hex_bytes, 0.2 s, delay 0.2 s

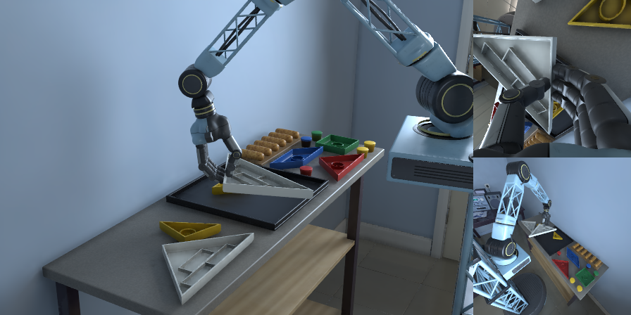R -34 666 1668, 28 96 -2, -96 28 5, 0, tips 0 -14 175, 30 9 177, 0 10 177, -30 10 177. Camera 805, 0 35 94, 100 0 0

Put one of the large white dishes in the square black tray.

55271E86E82F933BC0FFF80080F7F380080D806800800800800800800
